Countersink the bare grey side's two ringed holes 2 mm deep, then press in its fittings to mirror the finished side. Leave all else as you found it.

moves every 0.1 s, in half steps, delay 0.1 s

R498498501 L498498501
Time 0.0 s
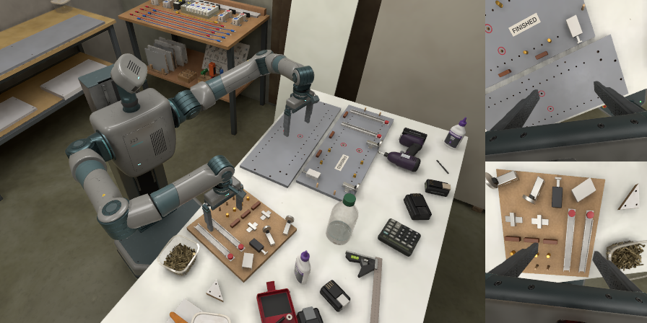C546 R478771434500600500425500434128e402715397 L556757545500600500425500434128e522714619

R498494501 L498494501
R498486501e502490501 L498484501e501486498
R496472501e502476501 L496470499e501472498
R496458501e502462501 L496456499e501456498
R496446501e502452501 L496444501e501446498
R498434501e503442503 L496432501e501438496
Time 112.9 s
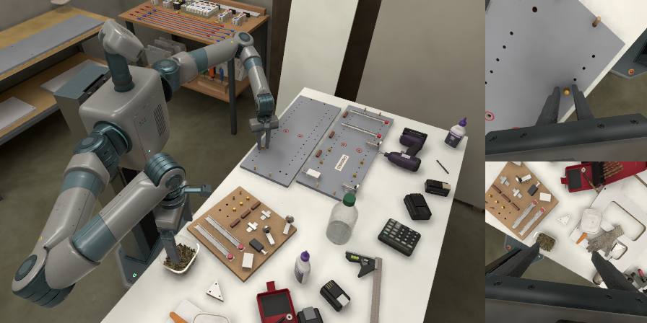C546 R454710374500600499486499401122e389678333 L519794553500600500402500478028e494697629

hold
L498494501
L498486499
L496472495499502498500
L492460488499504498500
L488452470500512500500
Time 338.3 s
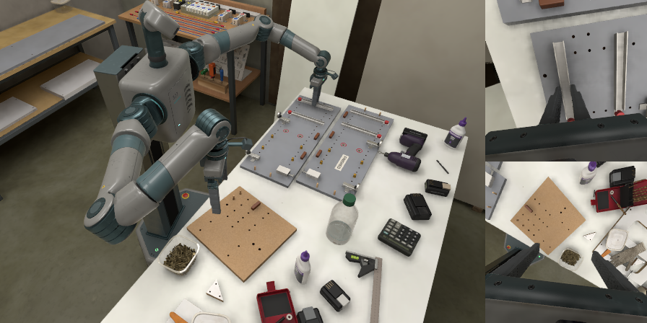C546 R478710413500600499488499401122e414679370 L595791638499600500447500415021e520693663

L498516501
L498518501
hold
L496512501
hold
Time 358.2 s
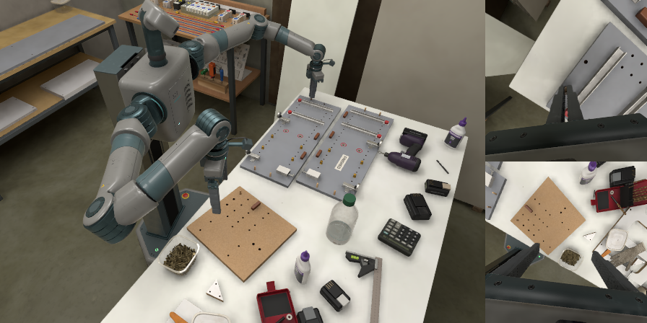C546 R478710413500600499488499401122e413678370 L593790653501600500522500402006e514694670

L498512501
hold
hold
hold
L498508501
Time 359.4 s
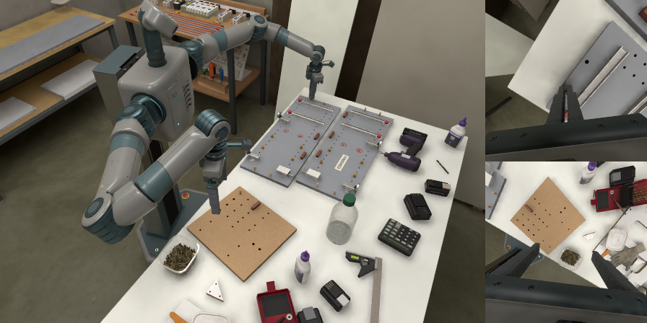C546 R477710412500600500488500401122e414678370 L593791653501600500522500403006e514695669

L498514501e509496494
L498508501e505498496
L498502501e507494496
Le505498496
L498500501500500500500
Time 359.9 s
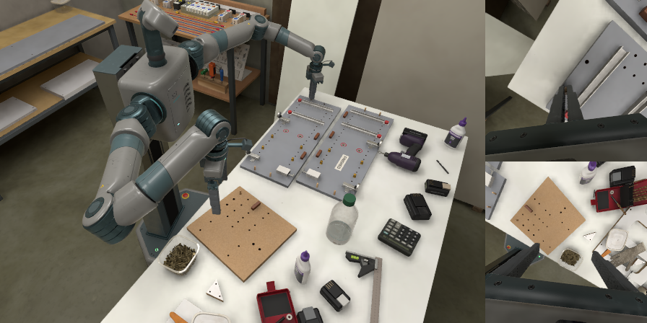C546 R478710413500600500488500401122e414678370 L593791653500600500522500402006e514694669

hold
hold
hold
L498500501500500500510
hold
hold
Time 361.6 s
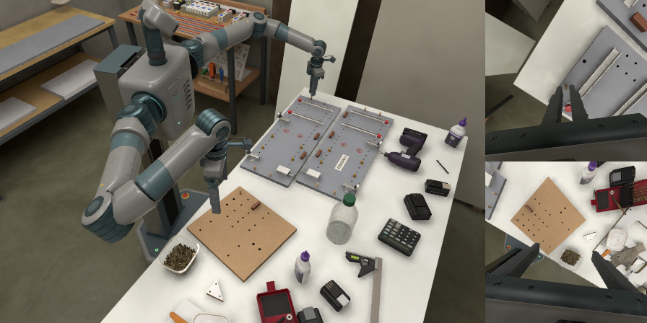C546 R478710413500600499488499401122e413677370 L593784653500600500522500403016e513691670

hold
L498500501500500500484
L498502501
L498504501
L498506499
L498510499
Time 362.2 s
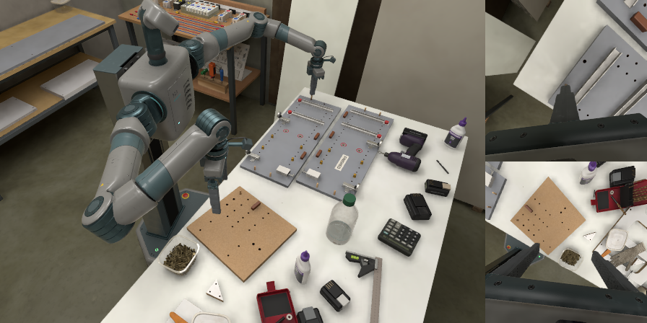C546 R478710413500600499488499401122e413677370 L593785653500600500522500402000e513691670

L498514501
L496518501
L497522503
L495534504
L495544505
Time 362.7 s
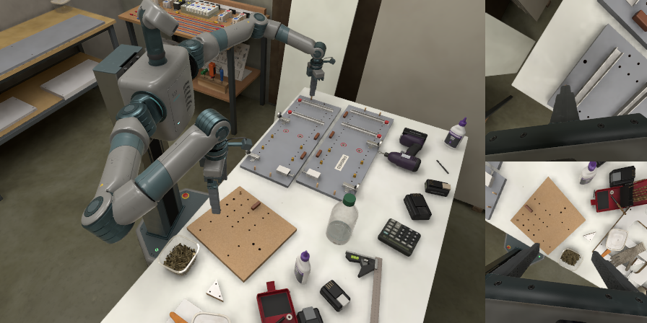C546 R477710413500600500488500401122e413677370 L593787653501600500522500403000e514692669

L495554505
L493562506
L494560508
hold
hold
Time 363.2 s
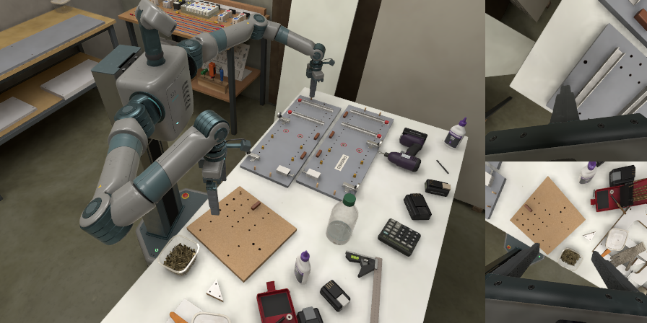C546 R477710412500600500488500401122e414677370 L593789653501600500522500403000e514694669

hold
L494542508
L494532508
L493514506
L493492506
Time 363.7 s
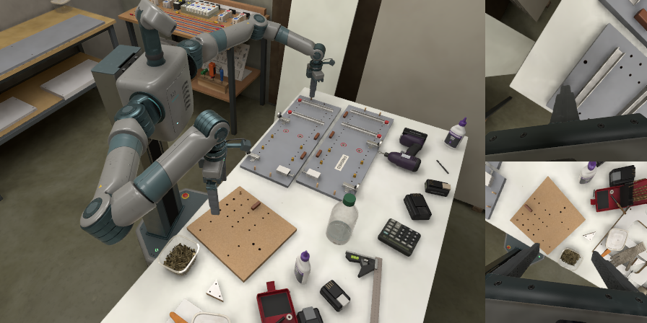C546 R477710412500600500488500401122e414677370 L593789653501600500522500403000e515694669

L490462501501502502500
L488434495500504500500
L487434491
hold
hold
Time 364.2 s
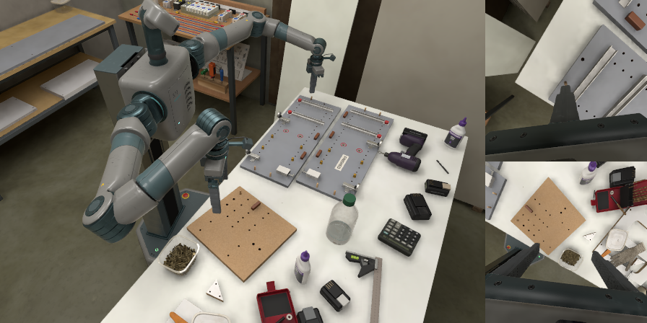C546 R478710413500600499488499401122e413677370 L591780652500600500521500402000e511690672

hold
hold
hold
hold
hold
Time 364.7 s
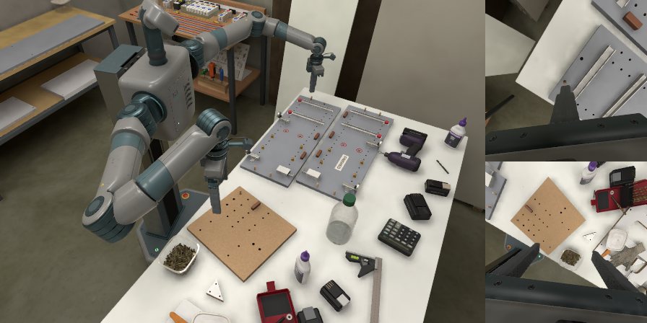C546 R478710413500600499488499401122e413677370 L591780652500600500520500402000e511690672

hold
hold
Re502500501 L489462484500504500524e497482503
Re506506500 L479424468500508500500e486470510
L467398449500514500500e479468516
L457400435500516500500e483470513
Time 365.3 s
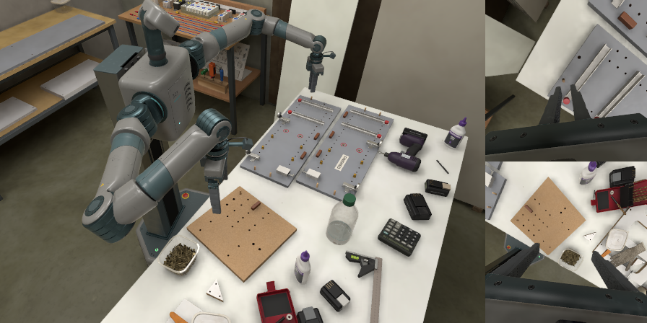C546 R478710413500600499488499401122e413677370 L590775650500600500519500402024e510688673

L449422421500518500500e486478510
L444444408500518500500e495484504
L436468395501518502500e501486498
L432484388499518502500
L427494383499518502500
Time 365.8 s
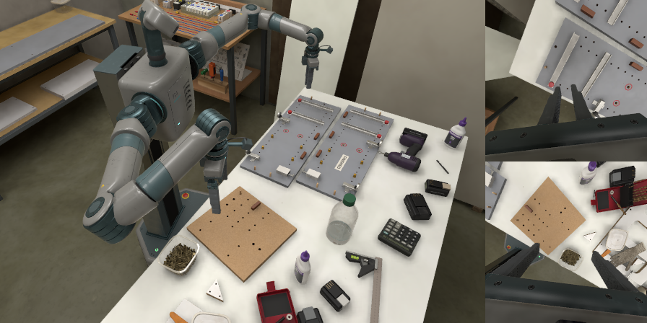C546 R478710413500600499488499401122e414678370 L580759633501600501506501400024e507683675

L426496381498518501500
L426498379498518501500
L426500379498518501500
L426500379499518502500e545490459
L425500377499518502500e551486451
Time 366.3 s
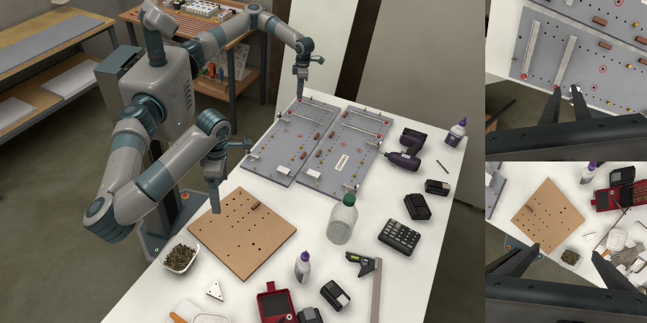C546 R478710413500600499488499401122e414678370 L565759608501600501493501400024e510682672

L428500379499518502500e555482444
L426500379498518501500e556484439
L428498379498518501500
L426498381498518501500
L426498381499518502500
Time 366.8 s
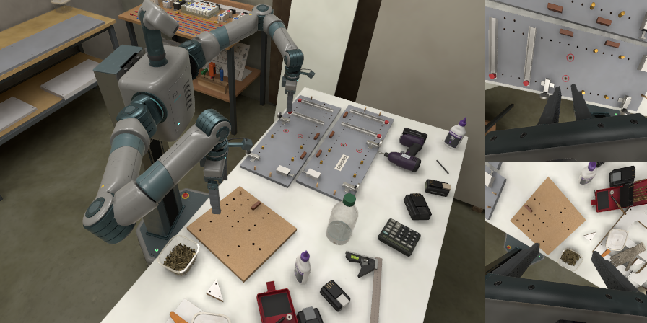C546 R478710413500600499488499401122e414678370 L550759582501600500480501402024e521679661

L426498381499518502500e566486399
L426500381498518501500e565484387
L426500381500518500500
L426498381500520500500
L426498381498520501500
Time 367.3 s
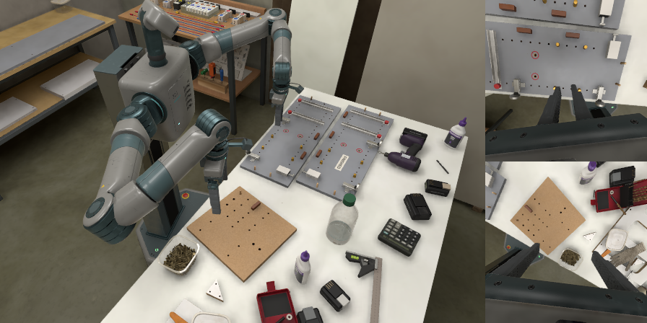C546 R478710413500600499488499401122e414678370 L534759554501600501466501406024e538675634

L428498381498518501500
L426500381498518501500e538492359
L426500381498518501500
L426498381498518501500
L429498383498518501500
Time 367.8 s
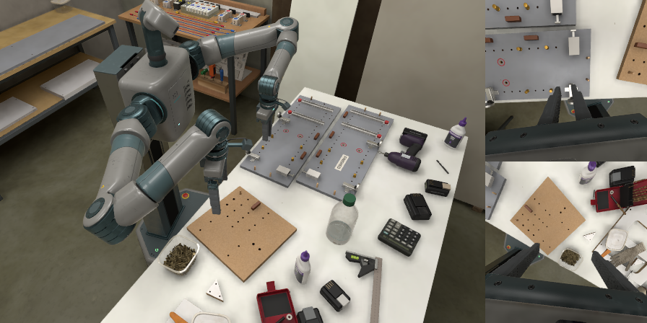C546 R478710412500600499488499401122e414678370 L520759530501600501454501411024e545674609

L427498383499518502500
L429500385498518501500
L430504386498518501500
L434520394498518501500e479516363
L438538401498518501500
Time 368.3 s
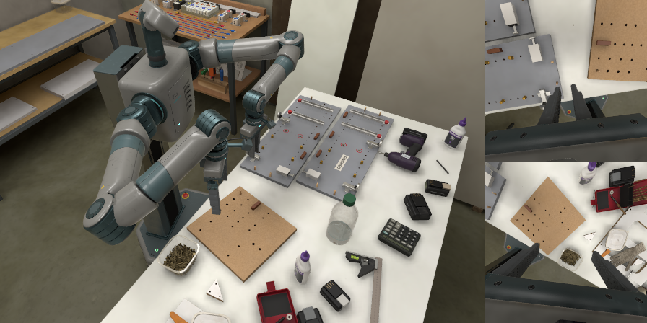C546 R478710412500600499488499401122e414678370 L505759505500600501443501418024e546675577

L446562415498518501500
L453582428498518501500
L463594442498516501500
L471592454498514501500
L479578468498510499500
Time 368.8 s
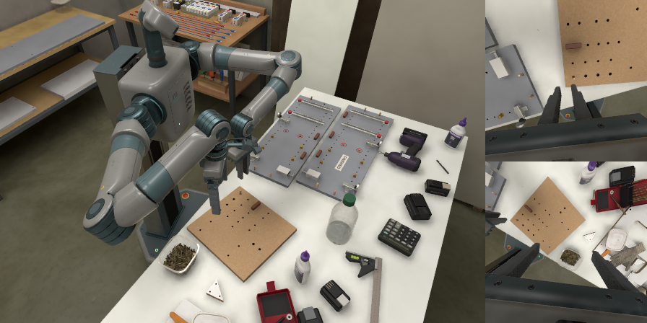C546 R478710412500600499488499401122e414678370 L494773486500600501433500426024e541684554

L485558481498506499500
L492534492
hold
hold
hold
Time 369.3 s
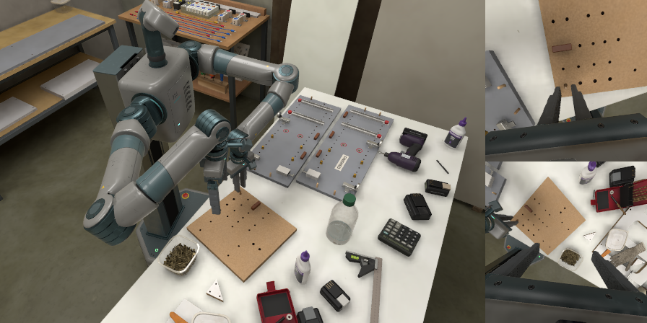C546 R478710412500600500488500401122e414678370 L491785482500600500429500429024e539693548

hold
hold
hold
L501498504
hold
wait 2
